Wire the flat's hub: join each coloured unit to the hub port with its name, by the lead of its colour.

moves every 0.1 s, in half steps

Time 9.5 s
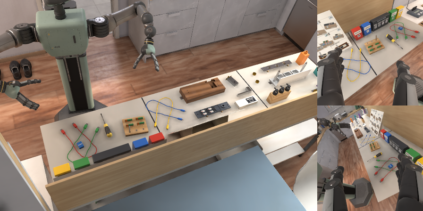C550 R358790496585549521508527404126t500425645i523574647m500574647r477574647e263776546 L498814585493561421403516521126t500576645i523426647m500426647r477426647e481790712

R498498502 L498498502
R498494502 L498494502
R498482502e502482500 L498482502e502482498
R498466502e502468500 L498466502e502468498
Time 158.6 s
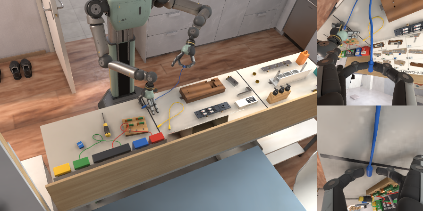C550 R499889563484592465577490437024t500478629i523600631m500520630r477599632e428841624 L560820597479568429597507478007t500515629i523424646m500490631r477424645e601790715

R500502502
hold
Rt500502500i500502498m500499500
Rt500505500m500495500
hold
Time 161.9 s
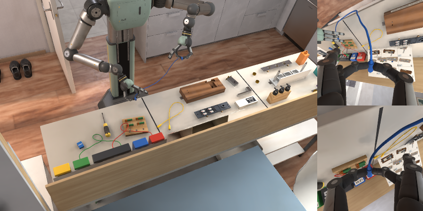C550 R484869564558559444581458540007t500485629i523583644m500510630r477585643e368837633 L555809605487582443599513497007t500515629i523423645m500490631r477423645e602775702

R471454510492484529500t500515490i500498501m500478485r500502499 L490520513512490500500e498488480
R477460507497490527500t500516489i500499500m500477483r500503498 L493516511510492501500e498488484
R479464507501492524500t500518487m500474480 L493514511508494501500
R479464509503494522500t500519486m500472478r500503498 L493514511508494501500e501486492
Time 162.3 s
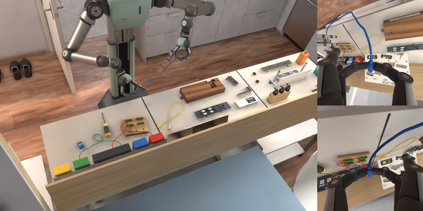C550 R478860566550569448583478551007t500485629i523581644m500510631r477585643e368831624 L553814608490586450599514505007t500515629i523423645m500490631r477423645e602773699

R479462509500494520500t500521484i500498501m500470474 L491516509508494501500e501482492
R475456509498492518500e526490465 L493516509508492499500e499484488
R473448511498490516500e512442432 L491518511508492499500e496486486
R468438518496488513500e483404413 L490526515510490499500e496488484
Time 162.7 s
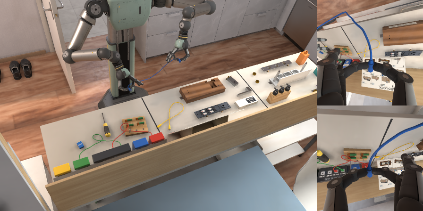C550 R473850569545574450581489557007t500486629i523579645m500510631r477586642e372825613 L552819610494589455598513512007t500515629i523423645m500490631r477423645e602769697

R460430517495490509500e465392428 L490532515512488500500e495488478
R464432521499494504500e466402450 L489530511512490500500e495486478
R470438520e475416463 L491528511510492499500e496484480
R476446517e478428472 L493526509506492499500e496490486
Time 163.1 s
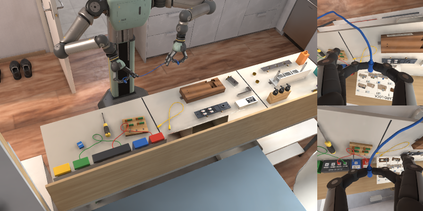C550 R465836573545574450579493561007t500486629i523579645m500510631r477586642e365804601 L551826612497593462597511520007t500515629i523423645m500490631r477423645e601766693

R482460514e484440482 L495524509504496500500e497496492
R489478509t500518486i500499500m500473479e487458490 L497518506502498500500e500496496
R497490504t500515489i500497501m500477484r500500499e491480495 L499510504e500494498
Rt500512492i500496501m500482489e496494500
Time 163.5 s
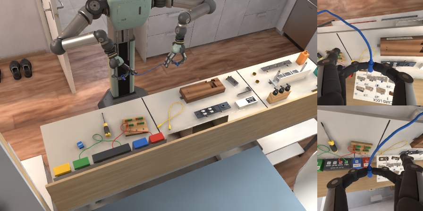C550 R464832574545574451579492560007t500485629i523577646m500510631r477584643e362794599 L550830613498593463597511522007t500515629i523423645m500490631r477423645e600764692

R498498502t500511493m500484490r500502499 L500500500
Ri500499500 L500500502
hold
Ri500502499r500504498
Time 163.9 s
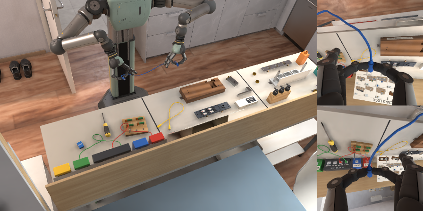C550 R463832574545575451579492560007t500485629i523575646m500510631r477586642e362794599 L550830613498593463597511522007t500515629i523423645m500490631r477423645e600764693

L498498502
R500498504
R502500504
Ri500501500r500499500
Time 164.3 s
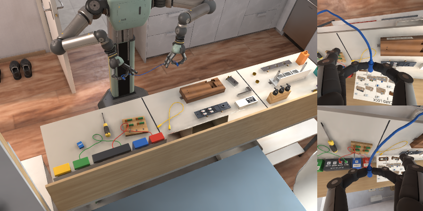C550 R464832574545575451579492560007t500485629i523577645m500510631r477588641e362794599 L550830612498593463597511522007t500515629i523423645m500490631r477423645e600764692

hold
Rr500498501
Rr500495502
B501498500
Rr500495502 B504492500
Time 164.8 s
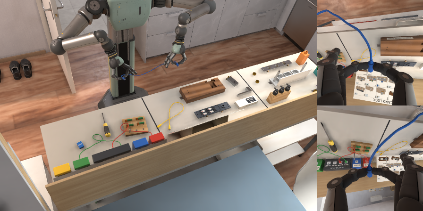C550 R464832574545575451579492560007t500485629i523578645m500510631r477582643e362794598 L550830612498593463597511522007t500515629i523423645m500490631r477423645e600764692

Rr500495502 B508483500
B513474499
B517466499
B521458499
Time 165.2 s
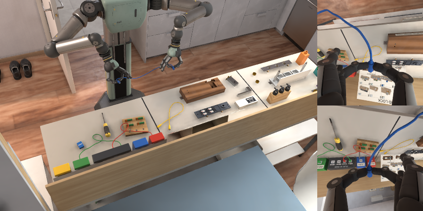C550 R455832563545575451579492560007t500485629i523578645m500510631r477578645e355794590 L541830601498593463597511522007t500515629i523423645m500490631r477423645e593764683

B523452499
B526446499
B527444499
B529440499
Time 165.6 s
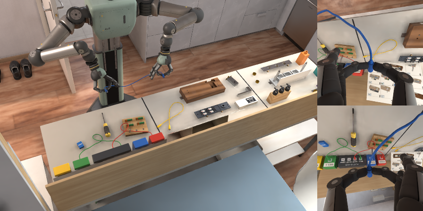C550 R437832543544575450580492560007t500485629i523578645m500510631r477578645e338794570 L523830581498593463597511521007t500515629i523423645m500490631r477423645e576765663

B529440499
B529440499
B529442499
B528443499
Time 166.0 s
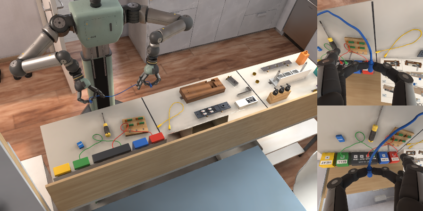C550 R417832520544575450580492560007t500485629i523578645m500510631r477578645e319794548 L504830558498593463597511521007t500515629i523423645m500490631r477423645e557764640

B525449499
B522454499
B520460499
B516467500
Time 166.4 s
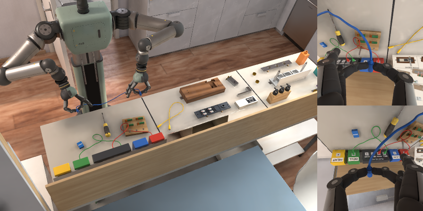C550 R402832503544575450580492560007t500485629i523578645m500510631r477578645e303794531 L489830541498593463597511521007t500515629i523423645m500490631r477423645e542764622

B512476500
B508484500
B504493500
hold
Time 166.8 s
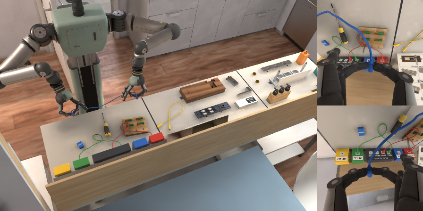C550 R398832498544575450580492560007t500485629i523578645m500510631r477578645e298794524 L485830536498593463597511521007t500515629i523423645m500490631r477423645e537764616

hold
hold
hold
hold
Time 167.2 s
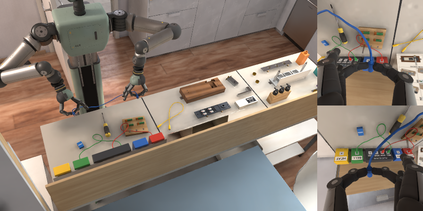C550 R399832499544575450580492560007t500485629i523578645m500510631r477578645e298794524 L486830536497593463597511521007t500515629i523423645m500490631r477423645e537764616

R498496498 L498496498
R502494498502500500500e503486494 L500492500e499488494
R516496482504502501500e514476482 L501490496500498500500e497480492
R531500458506504501500e529474474 L504494485502496500500e494482485
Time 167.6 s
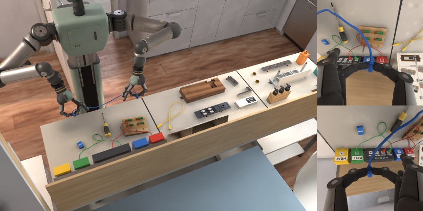C550 R401831495543576451581491559007t500485629i523578645m500510631r477578645e299792522 L486828535498593463597511522007t500515629i523423645m500490631r477423645e536762615

R550518435508506499500e538474469 L506508469502494502500e493480473
R561538422508508499500t500512492m500483489e549484470 L508524455502494502500e486478468
R563550420508508501500e561506472 L511540446502494500500e483486460
R562558428510506503500t500514490m500480486 L511552440502494500500t500488492m500517489e482510450
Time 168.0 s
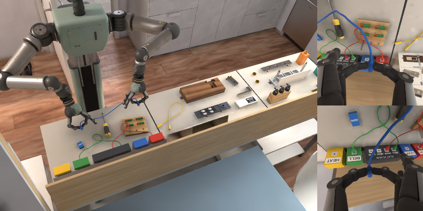C550 R414841478540579454584488553007t500485629i523578645m500510631r477578645e310789516 L488835524499594466596511527007t500515629i523423645m500490631r477423645e533758608

R563568442513506506500t500516489m500477484 L510564434500494502500t500486491m500520487e479526446
R561574452515504508500t500518487m500474481 L509576428500494502500t500484489m500523484e474538441
R552576467518502512500t500519485m500472478 L509584426500494500500t500482487m500526481e467552434
R542574483518502512500t500521483m500470474 L505584427500494500500t500481486m500528478
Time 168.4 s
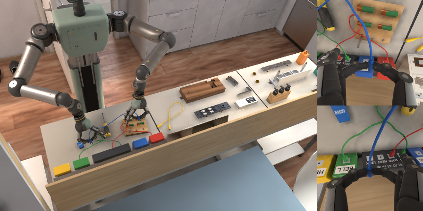C550 R426857468532587464586488549007t500485629i523578645m500510631r477578645e328794511 L490853508500594467594511531007t500514629i523423645m500490631r477423645e528766595

R533572494513502510500 L501586429500496500500t500479484m500530475
R526572497511500509500 L498588432500496500500
R518568496509500507500 L493580440
R513562492t500518486i500499501m500473479r500498501 L490568451500498500500m500531474
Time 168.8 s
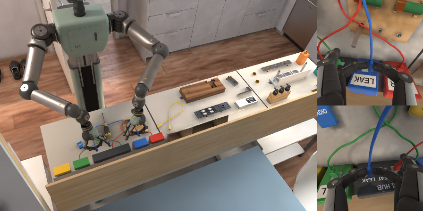C550 R431873466527592471587490548007t500486629i523578645m500511631r477578645e341799511 L490871493500595468593511534007t500514629i523423645m500490631r477423645e518777582

R509542493t500515489i500495502m500477484r500495502 L492546469
R503522496t500512492i500496502m500482489 L494522485
R500506500t500511492i500498500m500483490r500498501 L498506496t500481484m500529476
Rt500511493i500501499m500484491r500501500 Lt500484488i500503501m500525482r500503501
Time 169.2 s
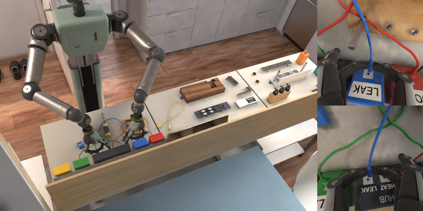C550 R432878465527592471587490548007t500485629i523574647m500510631r477574646e343802512 L489876489500595468593511534007t500514629i523423645m500490631r477423645e513781578

Ri500503499r500503499 Lt500487491i500504502m500520487r500506502
Ri500503499m500484490 Lt500490493i500503501m500516490r500504501
Li500501500r500499500
Li500498499
R498498500
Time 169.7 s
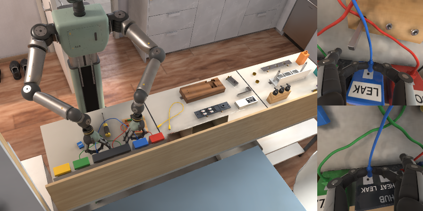C550 R432878465527592471587490548007t500485629i523577646m500510631r477576646e343802512 L489876489500595468593511534007t500514629i523425646m500490631r477424646e513781578

L498496500r500498499
hold
L498498502
hold
hold
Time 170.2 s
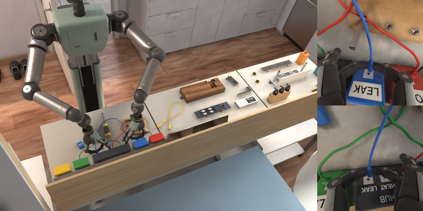C550 R432878465527592471587490548007t500485629i523577646m500510631r477576646e343802512 L489876489500595468593511534007t500514629i523424646m500490631r477423645e513781578

R501496490504502501500 L499500492502500500500
R501496480506504503500 L498502482504500501500
R502498482 L498502484504502501500
R502498488502500500500 L503500490
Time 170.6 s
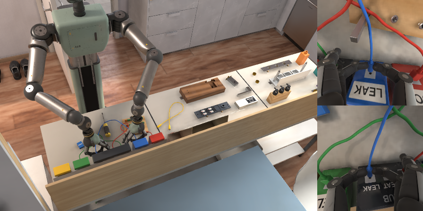C550 R432878461525593473588490546007t500485629i523577646m500510631r477576646e347800511 L489877486499595470593511534007t500514629i523424646m500490631r477423645e510781575

R503496494 L503496494500500500500
R503496496 L501496496
R503498496500498500500 L501496496500502500500
R503496494500496500500t500512492i500501500m500482489r500501499 L503498494500504500500
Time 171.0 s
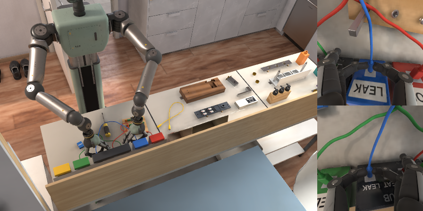C550 R433878460526593474587489547007t500486629i523577646m500510631r477576646e349800511 L489877484499596470594511533007t500514629i523424646m500490631r477423645e508781574

R503496492500494500500t500514490m500479486 L503498492500506500500t500488492i500498499m500518489
R505498491498494500500t500516489m500477483 L503498492498506500500t500486490m500521486
Rt500517487m500474480r500501500 L501498492498504500500t500484489m500523483
Rt500519485m500472477 Lt500483487m500526480
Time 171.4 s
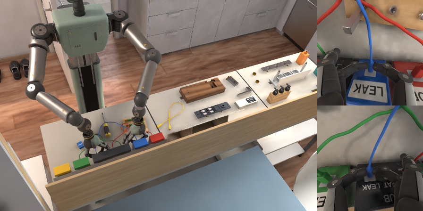C550 R433878459526593474586490550007t500486629i523578645m500510631r477578645e350799511 L490877484498596470595511530007t500514629i523422645m500490631r477423645e508781573

Rt500521484i500500499m500470475 Lt500481485m500528477
Lt500479484m500530475
hold
Rt500521483 L499496494
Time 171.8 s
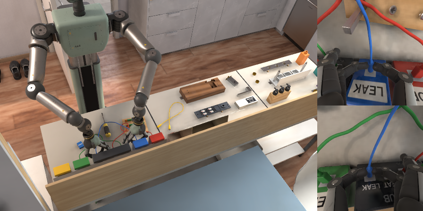C550 R433878459526593474586490550007t500486629i523578645m500510631r477578645e350799511 L490877484498596470595511530007t500514629i523422645m500490631r477423645e508781573

L501496490498504500500
L502494486498506500500
L504492483
L506492481
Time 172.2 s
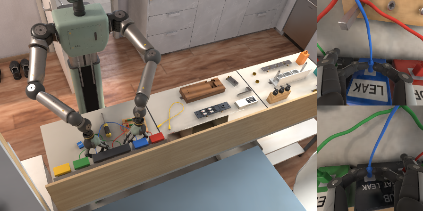C550 R433878459526593474586490550007t500486629i523578645m500510631r477578645e350799511 L490877483497595470595511527007t500514629i523422645m500490631r477423645e507781573

L504492481
L505490479498500500500m500531474
R504496498 L507492475
L509492473
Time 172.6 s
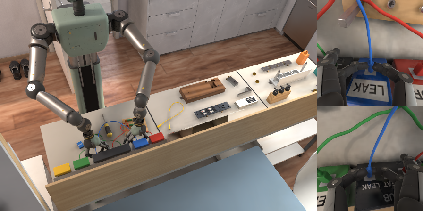C550 R433878459526593474586490550007t500486630i523578645m500510631r477578645e350799511 L490877483497596471596511527007t500514629i523422645m500490631r477423645e506782572

hold
hold
hold
R505500493502494498500
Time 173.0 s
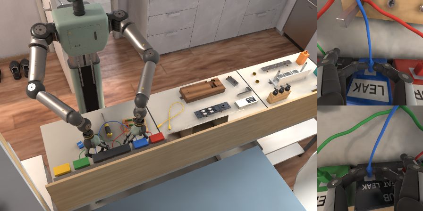C550 R433878459526593475586490550007t500486630i523578645m500510631r477578645e350799511 L490877482497596471596511526007t500514629i523422645m500490631r477423645e505782571

R507500489502492498500
R508498487
R510496485
R512496482
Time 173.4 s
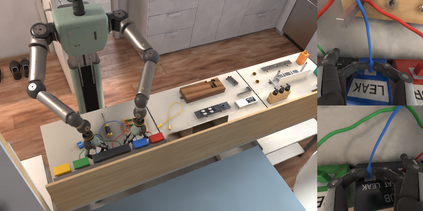C550 R434879458527593476584489553007t500486629i523578645m500510631r477578645e352799511 L490877482497596471596511526007t500514629i523422645m500490631r477423645e505782571

R512496482
R513496478t500520484i500500501m500469473
R513496476
R513496476
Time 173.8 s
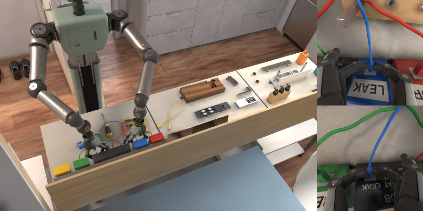C550 R434879458527593477584489553007t500486629i523578645m500510631r477578645e353798511 L490877482497596471596511526007t500514629i523422645m500490631r477423645e505782571

hold
R513496476
hold
R513496478 L507492477
R508496485 L504494485
R503498494t500516489m500475482 L501496494498498500500t500484489m500525482
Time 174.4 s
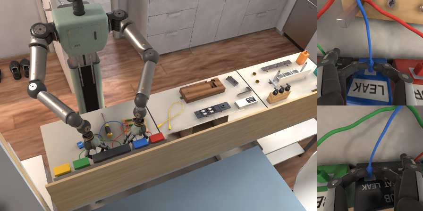C550 R434879458527593476584489553007t500486629i523578645m500510631r477578645e352799511 L490877482497596471596511526007t500514629i523422645m500490631r477423645e505782571

R500500498t500506497m500490495 L500498500t500494497m500510495e504490501
R498500502t500499500m500499500 L499498504t500501500m500501500
R498500502m500501500 L499498504m500499500
Rt500499500 Lt500501500
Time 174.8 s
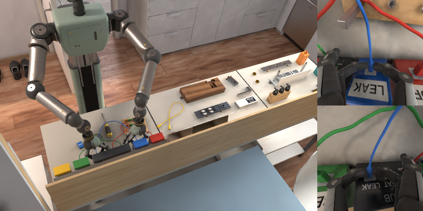C550 R434879458528593476584489553009t500485629i523578645m500512631r477578645e350799511 L490877483497595470596511527009t500516630i523422645m500488631r477423645e507780572

Rt500499500m500501500 Lt500501500
Rt500497500m500502500 Lt500503500m500498500
Rt500493500i500508496m500507500r500507497 Lt500507500i500492496m500493500r500492497
R496498502t500490500i500514492m500510500r500513493 L499496504t500509499i500486492m500489499r500487493
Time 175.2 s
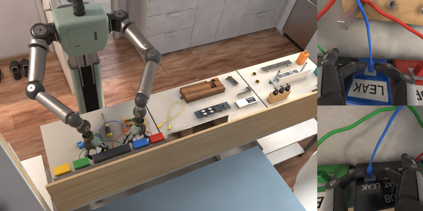C550 R434879458528593476584489553018t500481629i523582644m500516631r477581644e350799511 L490877483497595470596511527017t500520629i523418643m500485631r477419644e507780573

R493486507t500495500i500517489m500508500r500516491 L497484508t500505499i500486492m500492499r500483490
R490468515t500499500i500516489m500503500r500523483 L496468517t500501500i500487491m500497500r500483489
R481444527i500512491r500522483 L494444529t500499500i500489492r500475481
R468428534m500499500r500510491 L495426543i500491494r500488490
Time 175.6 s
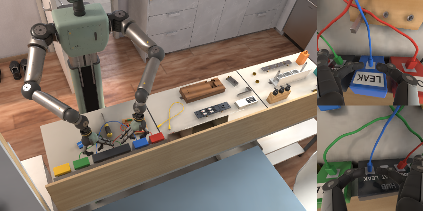C550 R431872461528593476584489553026t500477629i523599632m500521631r477601630e345797511 L490870486497595470596511527026t500523629i523404634m500479631r477402633e512777576

R461422539496500499500i500503497r500502498 L495420553496500499500r500495496
R459420539494500497500r500499502 L495422557492500497500i500497497r500501501
R457426542492500497500i500502498e437462496 L497428559487500494500
R457434542487500496500i500504496e433446496 L498434561485500492500
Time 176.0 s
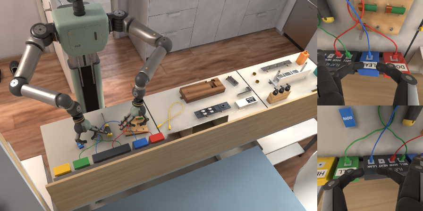C550 R422854470530591470584490553025t500478629i523600632m500520631r477603629e331791510 L489852499501593463596510526025t500522629i523399630m500480631r477397629e523769588

R455440544483500492500i500504496e426458505 L496438563479500491500i500499499
R455444544481500490500 L494442565476500489500e538480564
R457454542481500492500 L494454561474500487500e532488559
R462464535481500492500 L495466553476500489500e525496553
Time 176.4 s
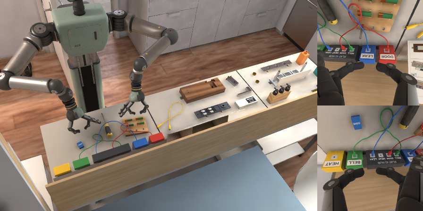C550 R413843478535584459583492554025t500478629i523600632m500520631r477602630e315784513 L489841511507585448597507525025t500522629i523398629m500480631r477397629e532765603

R475484523487500494500 L497486539485500492500e514504534
R487496512494500497500 L500498520491500495500e506504519
R495504505
hold
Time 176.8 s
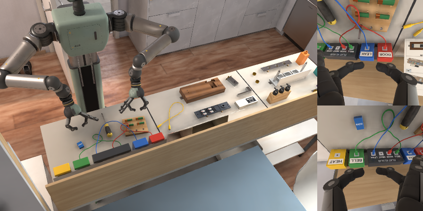C550 R410842481537580453583493555025t500478629i523600632m500520631r477601630e309784515 L489840516511580441597505525025t500522629i523398629m500480631r477397629e534765609

hold
hold
hold
hold
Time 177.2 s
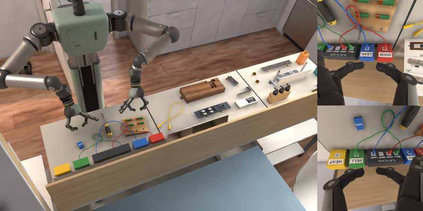C550 R410842481537580453583493555025t500478629i523600632m500520631r477601630e309784515 L489840516511580441597505525025t500522629i523398629m500480631r477397629e534765608

B500502500
B500509500
B500520500
L505500505 B500531500
